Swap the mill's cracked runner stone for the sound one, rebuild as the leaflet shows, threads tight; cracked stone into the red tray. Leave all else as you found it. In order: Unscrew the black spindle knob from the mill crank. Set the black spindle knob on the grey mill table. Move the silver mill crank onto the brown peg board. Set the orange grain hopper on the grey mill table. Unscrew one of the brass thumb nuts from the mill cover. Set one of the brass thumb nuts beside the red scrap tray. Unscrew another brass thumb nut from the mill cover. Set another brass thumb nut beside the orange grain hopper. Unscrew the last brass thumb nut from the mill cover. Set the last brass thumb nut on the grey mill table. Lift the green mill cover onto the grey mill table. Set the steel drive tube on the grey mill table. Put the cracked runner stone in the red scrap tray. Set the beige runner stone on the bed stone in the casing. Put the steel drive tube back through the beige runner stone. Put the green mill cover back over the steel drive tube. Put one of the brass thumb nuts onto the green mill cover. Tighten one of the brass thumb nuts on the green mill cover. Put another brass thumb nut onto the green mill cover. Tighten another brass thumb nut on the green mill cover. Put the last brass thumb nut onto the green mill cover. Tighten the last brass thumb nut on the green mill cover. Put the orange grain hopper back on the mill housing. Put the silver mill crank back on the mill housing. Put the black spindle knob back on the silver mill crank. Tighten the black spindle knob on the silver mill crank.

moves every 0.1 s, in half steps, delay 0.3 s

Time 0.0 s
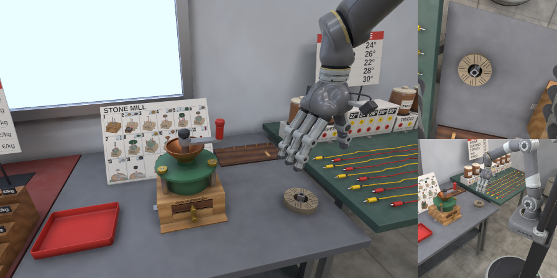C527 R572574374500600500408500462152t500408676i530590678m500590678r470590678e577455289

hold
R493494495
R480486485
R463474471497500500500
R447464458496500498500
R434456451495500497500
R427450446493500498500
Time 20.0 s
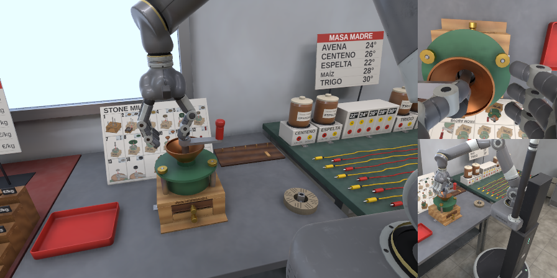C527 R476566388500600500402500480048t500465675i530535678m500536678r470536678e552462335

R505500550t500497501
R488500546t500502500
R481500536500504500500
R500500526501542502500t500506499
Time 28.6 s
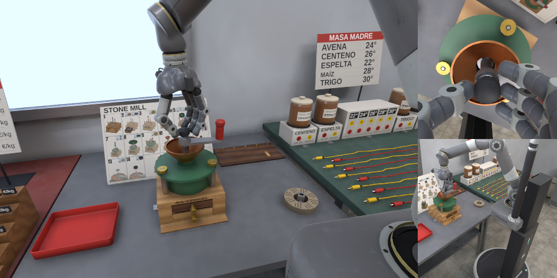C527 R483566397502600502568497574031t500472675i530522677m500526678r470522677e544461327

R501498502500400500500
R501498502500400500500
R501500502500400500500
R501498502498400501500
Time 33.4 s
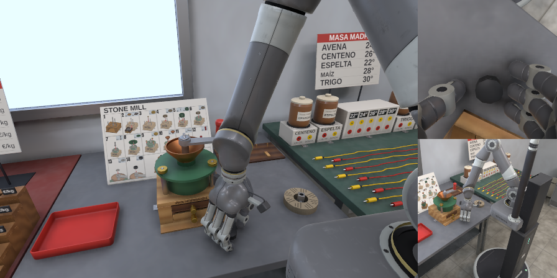C527 R515628361498600498426497433056t500457675i530535678m500536678r470535678e550468344

hold
R501494502t500500501
R501480502t500500501
R500456503498504501500t500507500i500495500m500495500r500495500
R497428505500510500500t500511500
R495410509500516500500t500506499m500495500
R489402514498526501500t500506499
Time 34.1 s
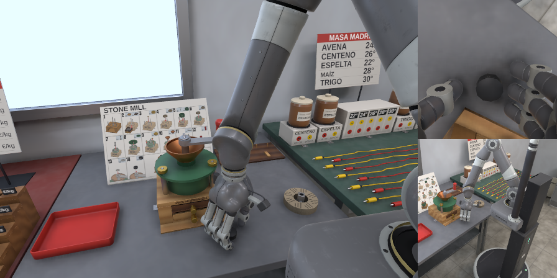C527 R515625361497600498426497433056t500457677i530535678m500536678r470535678e554465342

R488400520498534501500i500499500r500499500
R486398524499536498500t500505499i500498500m500497500r500497500
R483398524499540498500t500501500i500500501m500499500r500499500
R480400526497546500500t500503500i500498500m500498500r500498500
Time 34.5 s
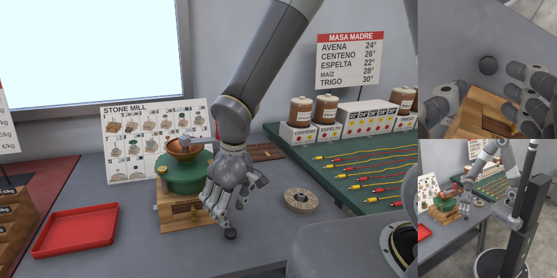C527 R514608363497600499418497443043t500464676i530531678m500531678r470530678e562457331

R481404531498550501500t500501500i500501500m500501500r500501500
R479412535498554501500
R476424537499562498500i500501500
R473440543499570498500r500501500
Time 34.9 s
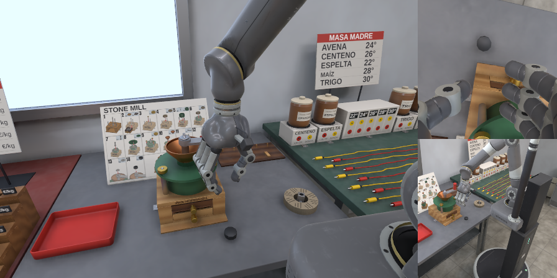C527 R510583369496600500403496475038t500468676i530530678m500529678r470528678e567451314

R470452548500578500500
R466460553498588501500
R466464553500588500500
R470472548500576500500
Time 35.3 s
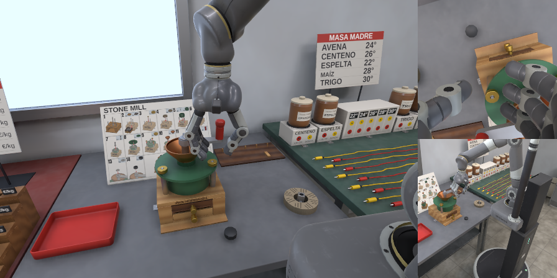C527 R505569376496600501402496517039t500468676i530530678m500530678r470530678e567451313

R475482539501564502500
R480490532501556502500
R480498532500554500500
R478502536500558500500
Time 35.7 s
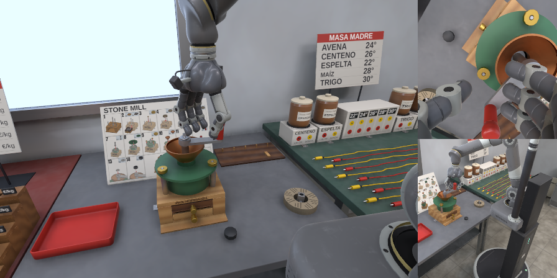C527 R497560389498600503436496576039t500468676i530530678m500530678r470530678e562454321

R479508535503554500500
R485514523503538500500
R493514511501522502500
R498508504
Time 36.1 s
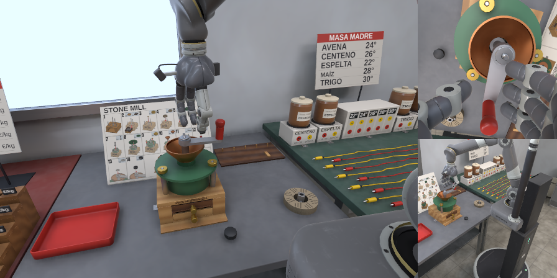C527 R493560396499600503474496597039t500468676i530530678m500530678r470530678e557457327

R501502502
hold
hold
R500500500499498506500
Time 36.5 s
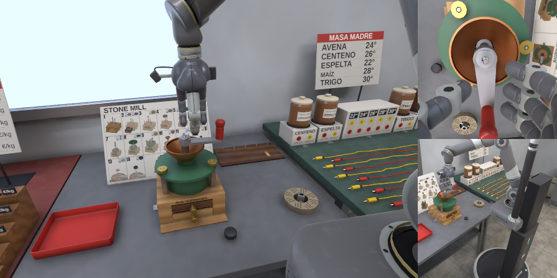C527 R491562399499600504488496599039t500468676i530530678m500530678r470530678e556458329

R502502499499494508500
R503506500499494508500
R501516502499496508500
R500536500
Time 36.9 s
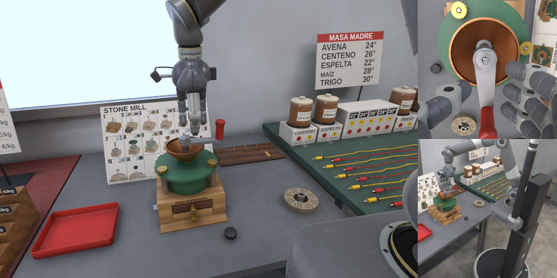C527 R491563398498600504488496599039t500468676i530530678m500530678r470530678e556458329

R500550497500498503500
R500546500
R500534500
R500516500
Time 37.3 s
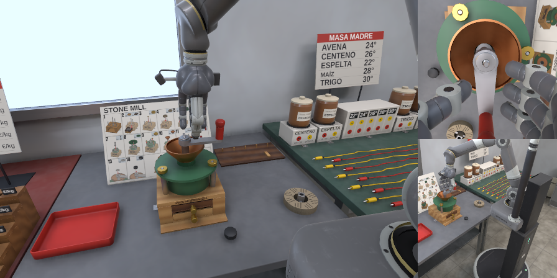C527 R491568398492600503484496599039t500468676i530530678m500530678r470530678e557458331

R502504499
hold
Rt500507501i500492500m500491500r500492500
Rt500511501i500488500m500488500r500488500
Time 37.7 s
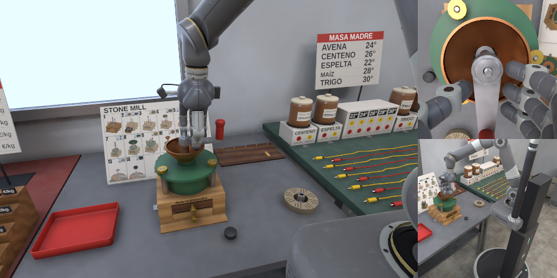C527 R491574398492600503484496599039t500468675i530530678m500530678r470530678e556459332

R500500500t500511500i500488500m500489500
Rt500510496i500495498m500495498r500496498
Rt500525488i500489495m500488495r500490495
Rt500537479i500481491m500481491r500483492
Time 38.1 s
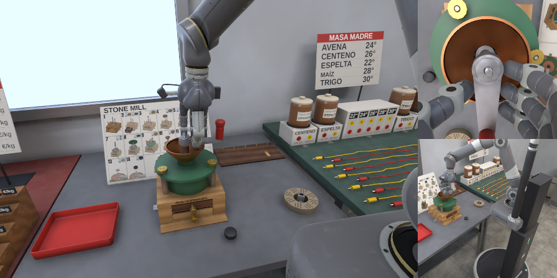C527 R491574398492600503484495599029t500472676i530525678m500525678r470525678e556459332

Rt500537480m500480492r500481493
Rt500538480i500477491m500477491r500478492
Rt500537481i500476491
hold
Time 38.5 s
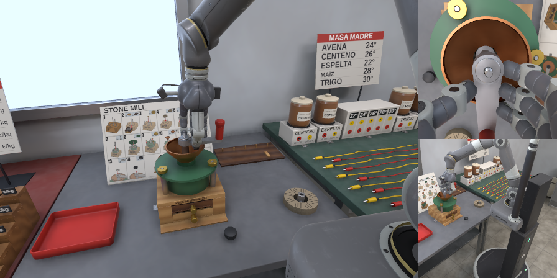C527 R491575398492600503484495599025t500476675i530524678m500524678r470523677e556459332

hold
hold
hold
R500498500
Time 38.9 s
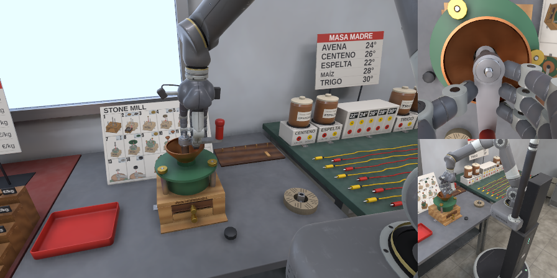C527 R491575398492600503484495599025t500476675i530525678m500524678r470523677e556459332

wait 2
R500494500502500493500
R497490500505500488500
R496480498505500491500
R500464500
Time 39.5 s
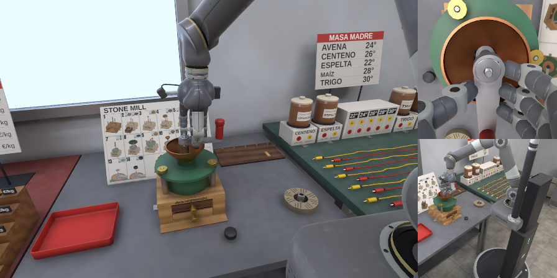C527 R491574398494600504484495599025t500476675i530525678m500524678r470523677e556459332

R501446502
R503438500
R507452505499496498500
R517476515499490498500
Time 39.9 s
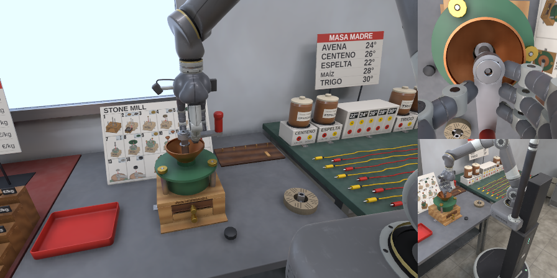C527 R491567398498600507484493598025t500476675i530525678m500524678r470523677e556458329

R533500527500480500500
R547516539500472500500
R560532549500466500500
R567548556500462500500
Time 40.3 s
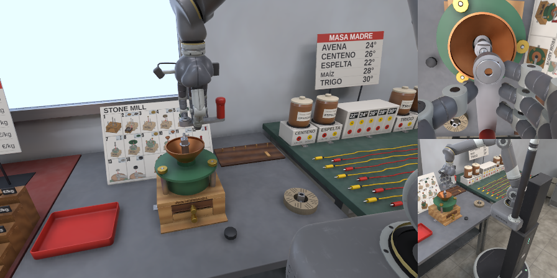C527 R495560402497600506475493597025t500476675i530525678m500524678r470523677e558457328

R569554560500462500500
R568554558500462500500
R568554555502460499500
R568556555502460499500
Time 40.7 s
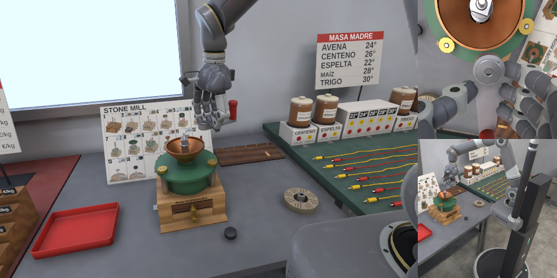C527 R509570413496600505450494586025t500476675i530525678m500524678r470523677e562460336

R568554558500460500500
R568554558501460502500
R570556557503460500500
R568554555502462499500
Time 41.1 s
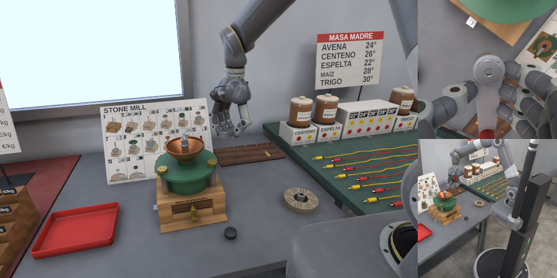C527 R524582426495600503426494567025t500476675i530525678m500524678r470523677e567466347

R567554556500462500500e543548555
R568556558501460502500
R570556557503460500500
R567554556502460499500
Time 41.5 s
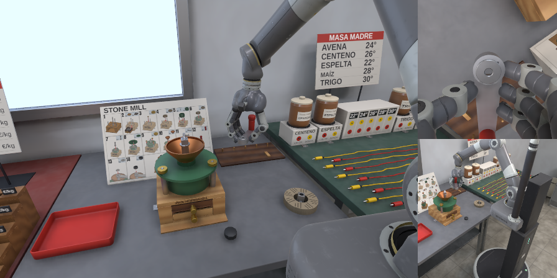C527 R538595439494600501409494541025t500476675i530525678m500524678r470523677e576475360

R565554558502460499500
R567556556503462500500
R565554551501464502500
R556550547502468499500
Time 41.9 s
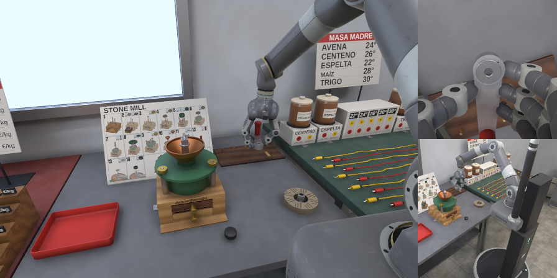C527 R552606450494600499401494515025t500476675i530525678m500524678r470523677e582485368

R538542534502478499500
R521532519503488500500
R508516506503494500500
Rt500536482m500476491
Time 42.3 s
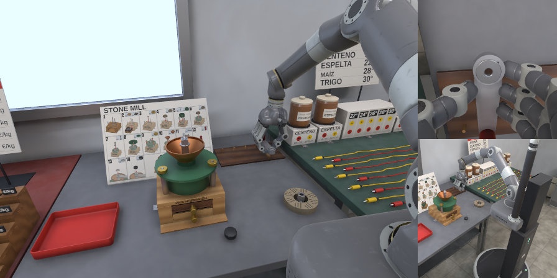C527 R565619462494600497401493488025t500476675i530525678m500524678r470523677e590502379

hold
R500498500
hold
R500508500
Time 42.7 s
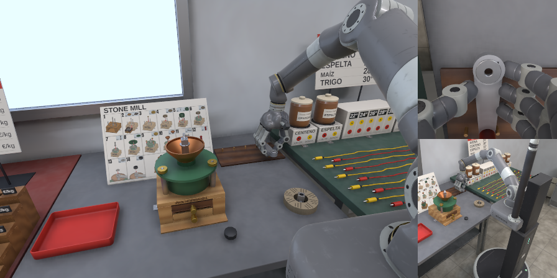C527 R566621462494600498401493485025t500476675i530525678m500524678r470523677e590504380

R500520500
R500524500
R502522499t500528488i500481494m500481494r500483495
R500512497t500510497i500493498m500494498r500494498
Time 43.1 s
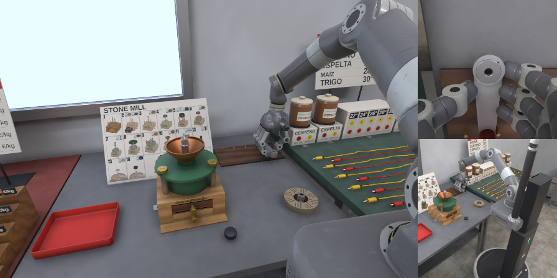C527 R567622462494600498401493485025t500476675i530525678m500524678r470523677e590504380

Rt500499500i500501500m500501500r500501500
Rt500498500i500502500m500502500r500502500
Rt500497500i500503500m500503500r500503500
Rt500496500i500504500m500503500r500503500
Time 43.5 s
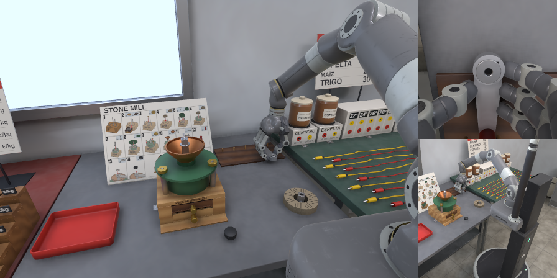C527 R566626462494600498401493485027t500475675i530526678m500525678r470524678e590507381

Rt500489500i500508499m500509499r500509499
Rt500487501i500507500m500507500r500508500
Rt500486501i500504500r500506500
Rt500489501
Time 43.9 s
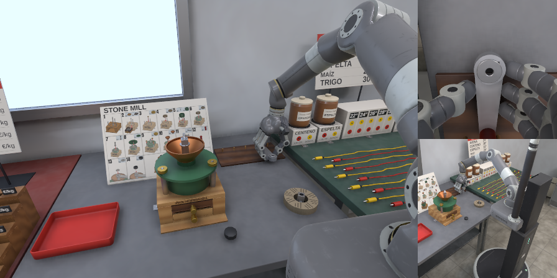C527 R567626462494600498401494485035t500472675i530530678m500530678r470529678e590507381

Rt500491501
hold
Rt500496501
hold
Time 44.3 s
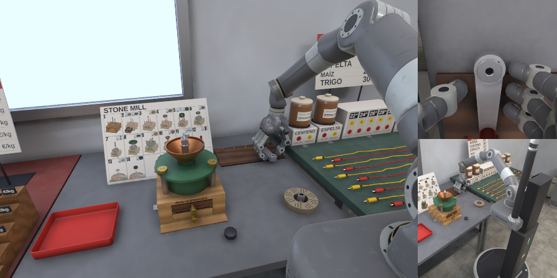C527 R567626462494600498401494485051t500461675i530534678m500534678r470534678e590506381

Rt500499501
R500500500t500492501i500507500m500507500r500507500
R500486500t500483500i500515500m500515500r500515500
R500466500t500472499i500523500m500522500r500522500
R500440500t500474499i500526500m500526500r500526500
R499426498t500476500i500527500m500528500r500528500
R492426494t500483500i500521499m500522499r500522500
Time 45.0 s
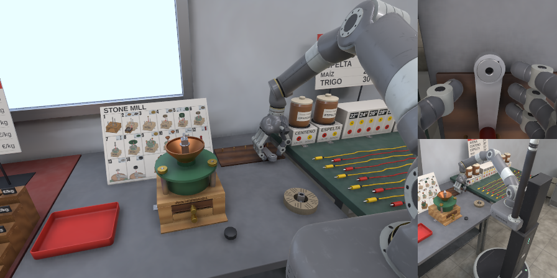C527 R567625462494600498401494485063t500454676i530540678m500540679r470540678e590506380

R479434484t500490500i500513499m500513499
R458438467
R439440454500498497500
R430442446
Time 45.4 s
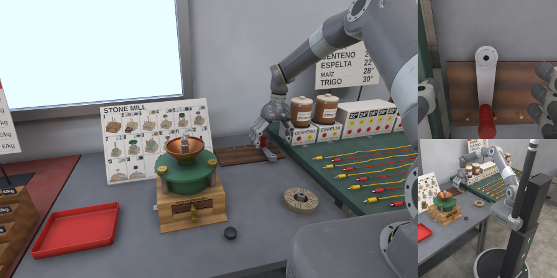C527 R566608461494600499401493485127t500423676i530573678m500574679r470574679e590495375

R429446445t500499500
R428446443499500498500
R426446444499498498500
R425446443
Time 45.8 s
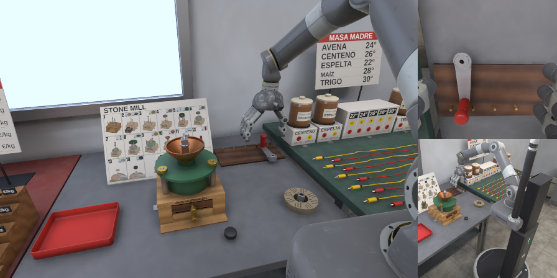C527 R552595451495600500401495484132t500421676i530576678m500576678r470576678e584482366

R428448443499498498500
R429446445
R428446443499498498500
R429446445
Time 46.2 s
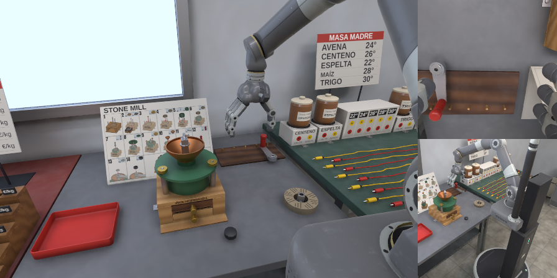C527 R536584438496600500402496483132t500421676i530576678m500576678r470576678e577472356

R429446445499498498500
R426446444
R425448443499500498500
R428456443499498498500
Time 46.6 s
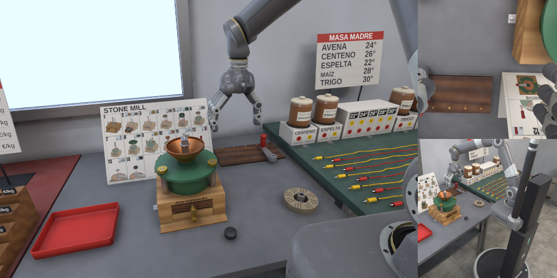C527 R520572426497600500402497482132t500421676i530576678m500576678r470576678e571465347

R428464443499498498500
R425480443500498497500
R425494443
R438500453
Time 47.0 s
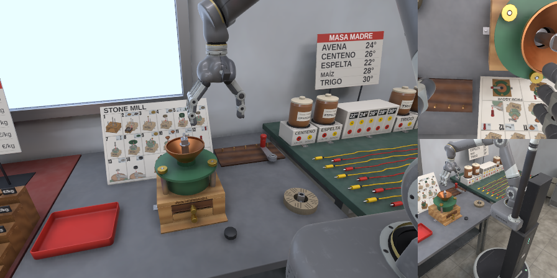C527 R504561413498600500402498481132t500421676i530576678m500576678r470577678e565462341

R455502464
R468512474500498500500
R474526480e490508513
R479532484
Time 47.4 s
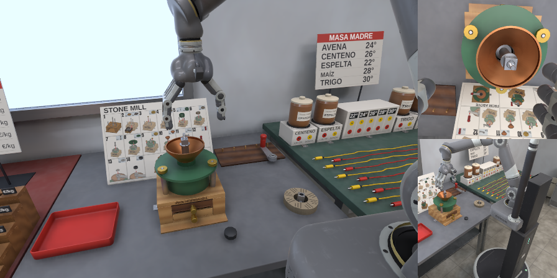C527 R490559403500600500402500480132t500421676i530576678m500576678r470577678e561461339

R484532487
R491518492
R497504497500500500500
hold
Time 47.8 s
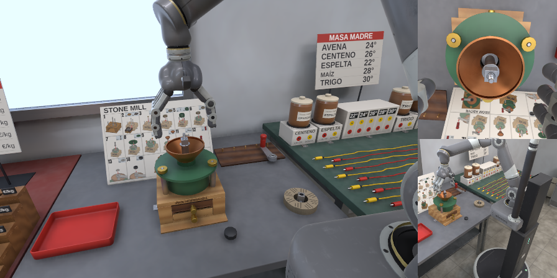C527 R484565398500600500402500480132t500421676i530576678m500576678r470577678e558463341

R501500502
hold
hold
hold
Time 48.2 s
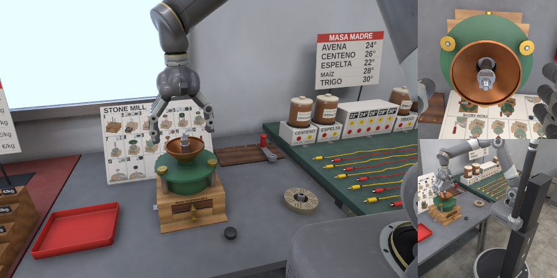C527 R483566397500600500402500480132t500421676i530576678m500576678r470577678e557463341

R500500500
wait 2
R500512500
R502526499
R502540499
R500544500
R500538500
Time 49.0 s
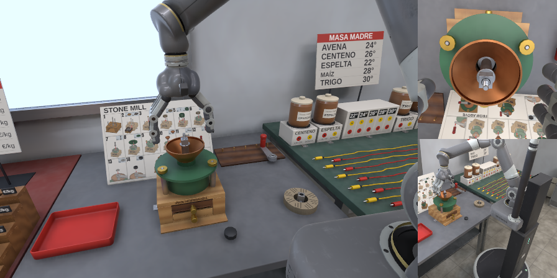C527 R483568397500600500402500480132t500421676i530576678m500576678r470577678e557464342

R502526499
R502512499
hold
hold
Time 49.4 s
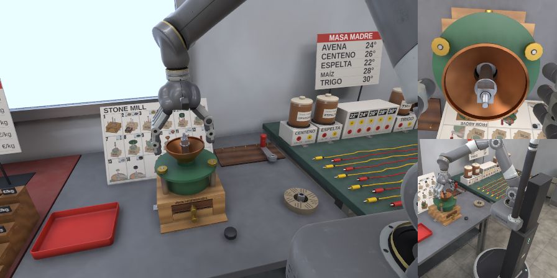C527 R483577397500600500402500480132t500421676i530576678m500576678r470577678e556466345

Rt500509500i500491500m500492500r500493500
Rt500513500i500487500m500488500r500489500
R500500500i500487500m500488500r500489500
Rt500508500i500487500m500488500r500489500
Rt500493500i500487500m500501500r500489500
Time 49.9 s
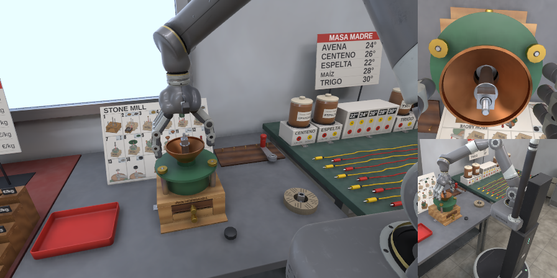C527 R483578397500600500402500480125t500424676i530572678m500573678r470573678e556466345

Ri500494500m500501500r500489500
Rt500498500i500500501m500499500r500501500
Rt500507500i500499500m500496500r500502500
Rt500513501i500496500m500493500r500501500
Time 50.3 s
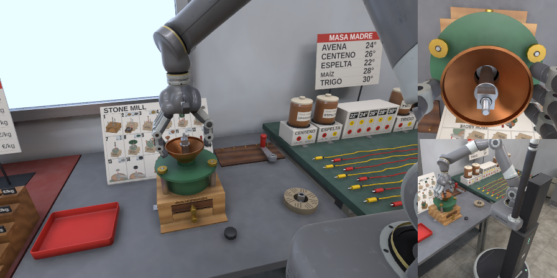C527 R483578397500600500402500480113t500429676i530558678m500566678r470561678e556466345

Rt500517501i500491500m500490501r500493500
hold
Rt500515501i500490500m500488501r500493500
hold
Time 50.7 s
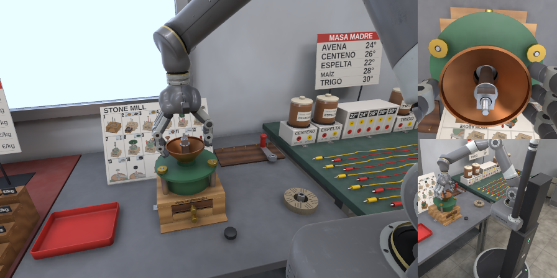C527 R483578397500600500402500480112t500429676i530557678m500565678r470559678e556466345

Rm500489500
Rr500495500
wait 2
R500484500
R500464500
R502436499
R502416499
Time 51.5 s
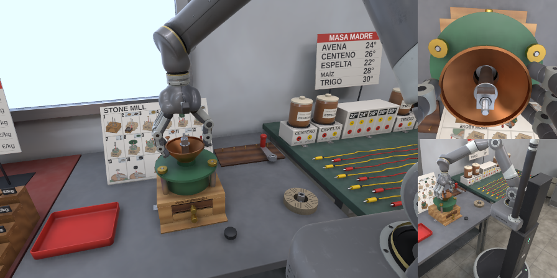C527 R483578397500600500402500480111t500430676i530556678m500564678r470557678e556466344

R500404500
R502408499
R501428489
R504452476
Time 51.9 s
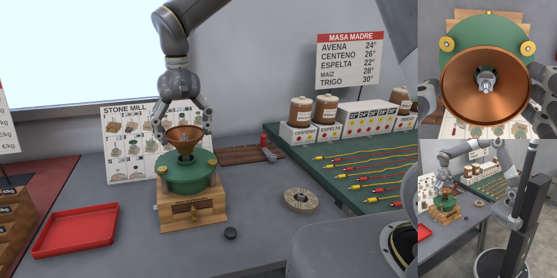C527 R483563397500600500402500479111t500430676i530556678m500564678r470557678e558462339

R509484457
R512512441
R513540430
R511560429
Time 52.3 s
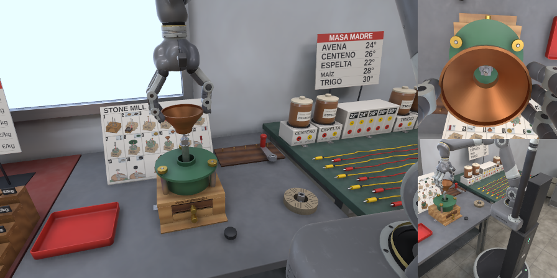C527 R483550394500600500402500480111t500430676i530556678m500564678r470557678e559459334

R513572427
R514574429
R514574432
R512576436
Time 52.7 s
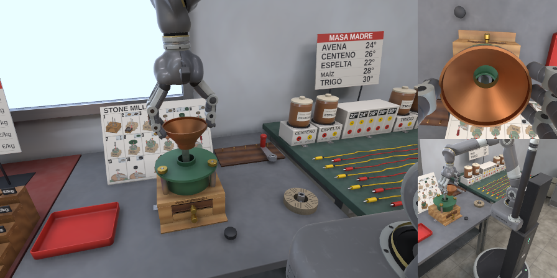C527 R486560378500600501402500480111t500430676i530556678m500564678r470557678e562455324

R512582441
R510586446
R509588451
R509590457
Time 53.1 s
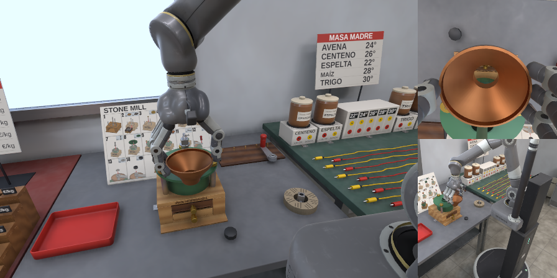C527 R489577363500600500402500480111t500430676i530556678m500564678r470557678e561454323

R508594460
R508592462
R506580469
R505568478
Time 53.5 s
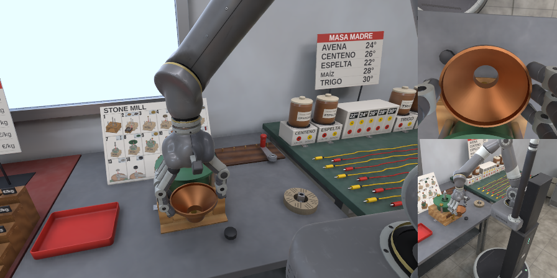C527 R491598353500600500402500480111t500430676i530556678m500564678r470557678e554458330

R504548489
R500530497t500512501i500493500m500492501r500496500
R500512500t500504500i500498500m500497500r500499500
Rt500499500i500501500m500501500r500501500
